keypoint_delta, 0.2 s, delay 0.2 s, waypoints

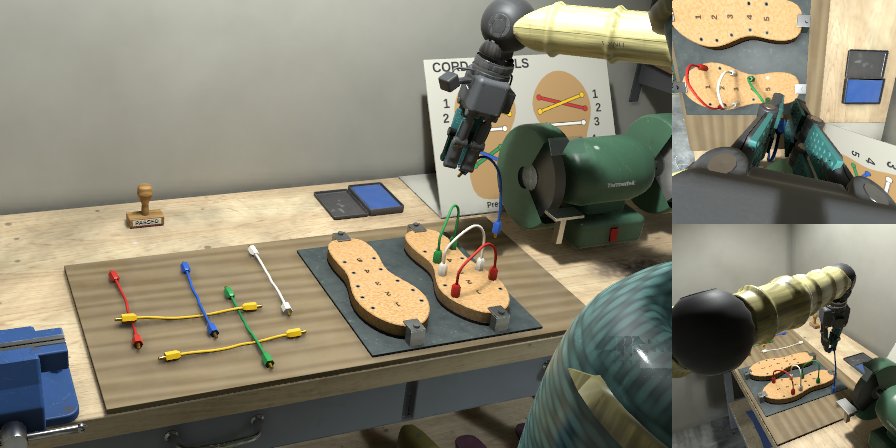R 254 606 1459, -20 98 -2, -11 0 99, 13. Camera 1652, 4 46 89, 100 -8 0

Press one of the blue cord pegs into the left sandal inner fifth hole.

R465502481535504507523505477
